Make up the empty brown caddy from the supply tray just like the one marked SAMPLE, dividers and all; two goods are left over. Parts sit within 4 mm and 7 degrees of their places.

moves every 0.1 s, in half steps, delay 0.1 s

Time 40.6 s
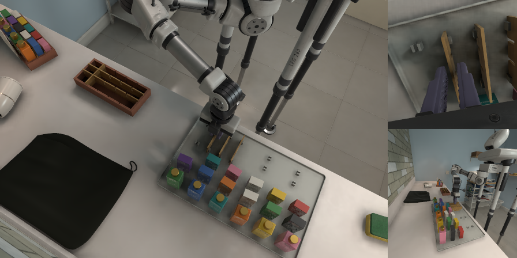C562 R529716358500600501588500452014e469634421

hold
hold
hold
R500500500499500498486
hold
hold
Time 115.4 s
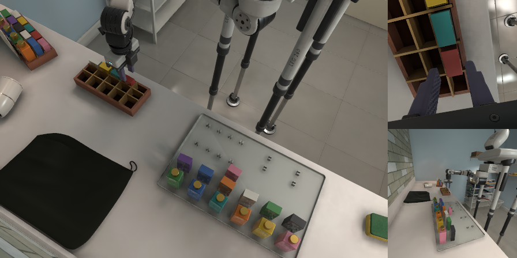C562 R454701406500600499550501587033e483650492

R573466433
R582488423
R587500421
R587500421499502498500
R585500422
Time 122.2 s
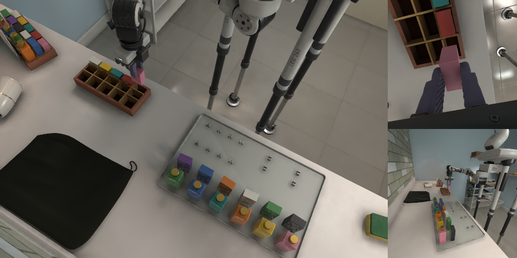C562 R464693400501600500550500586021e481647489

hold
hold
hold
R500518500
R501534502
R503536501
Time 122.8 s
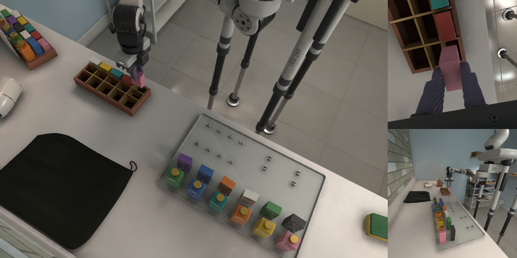C562 R464697400500600500550500586021e481649489

R500528500
R500528500
R500532500
R500534500
R500534500
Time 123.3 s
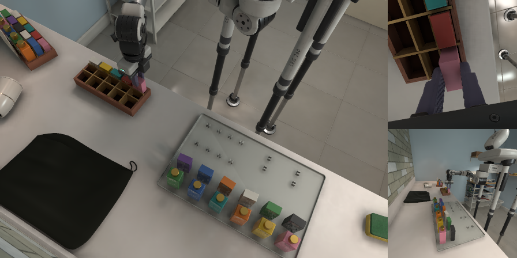C562 R464705401500600500550500586021e481653489

R500530500
R500524500
R500512500
hold
hold
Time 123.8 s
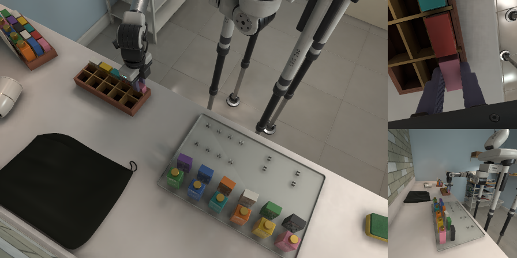C562 R464712400500600500550500586021e481656490

R500500500500500500512
hold
hold
hold
hold
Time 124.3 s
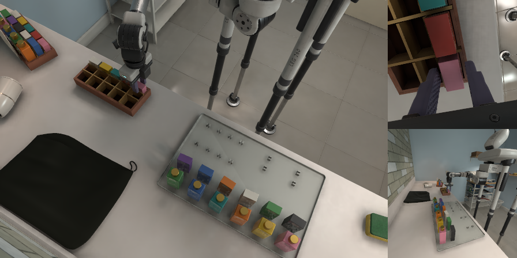C562 R464712400500600500550500586033e481656490

hold
R500488500
R500470500
R502442499
R508420494
R528420472
R551436446
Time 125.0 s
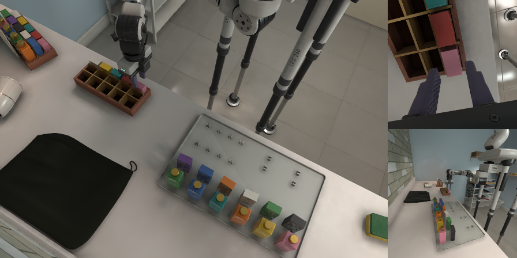C562 R465701400500600500550500586033e481650489

R572464426
R581484417
R584494415500498500500
R584496415
R584496415
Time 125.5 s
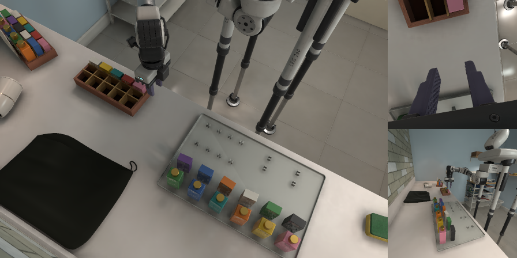C562 R482692383500600500550500587033e473642472

R583496416
R582496414
R583496416
R584496415499498498500
R584496415
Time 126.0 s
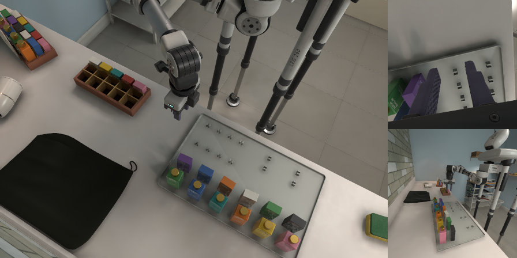C562 R503691362500600501550500587033e467635444

R584496415
R584496415
R584496415
R583496416
R583496416
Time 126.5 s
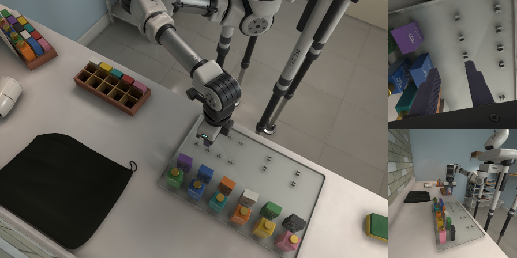C562 R525690340500600501549499587033e472631413

R583498416
R583498416500498500500
R583496416
R584494415
R583496416
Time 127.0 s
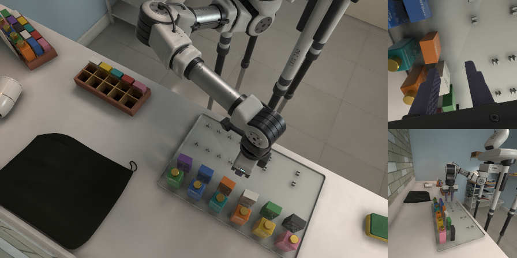C562 R546689319500600501548499588033e486630386

R583502416
R576512422
R559538440
R537562463
R517562480
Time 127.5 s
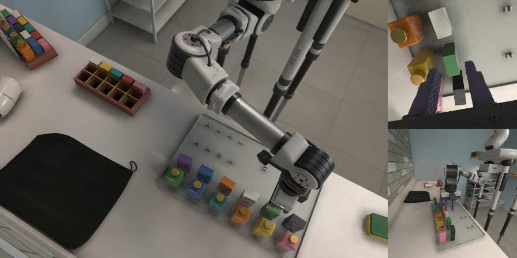C562 R566692300500600501548499588033e505633366

R505542493
R499520498
hold
hold
hold
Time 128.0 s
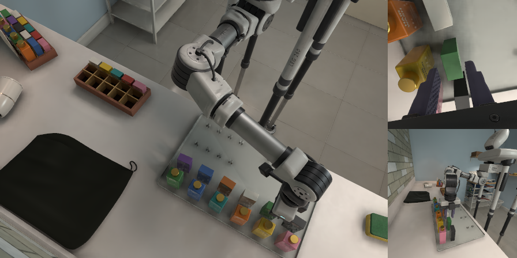C562 R568701298500600501548499588033e506638363

R501510502
R501520502
R500530500
R499530498
R500524500
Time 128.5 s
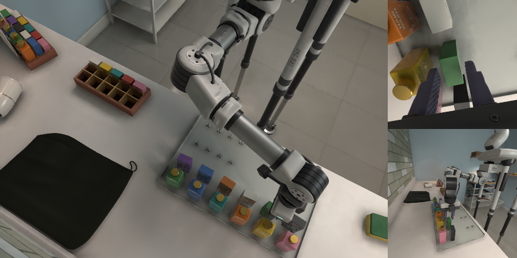C562 R568705298500600501548499588033e506639363

R500516500
hold
R500502500
hold
R500500500500500500467
R500500500
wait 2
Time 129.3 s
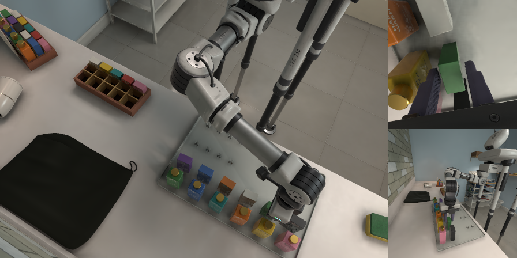C562 R568708298500600501548499588033e506641363

hold
hold
hold
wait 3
R500486500
R500468500
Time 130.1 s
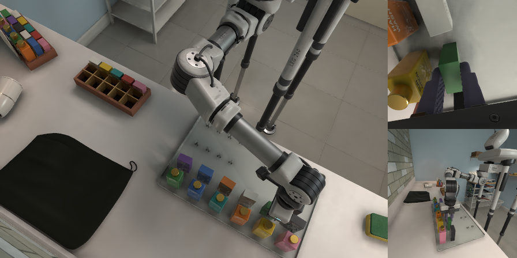C562 R568708298500600501548499588021e506641363

R500436500
R498412501
R493392504
R484390513
R457416534
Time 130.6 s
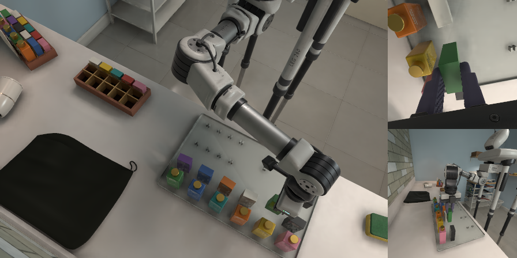C562 R567688298500600500548500588021e506633365

R429450558
R409480572
R406492579
R406500579
R406500579
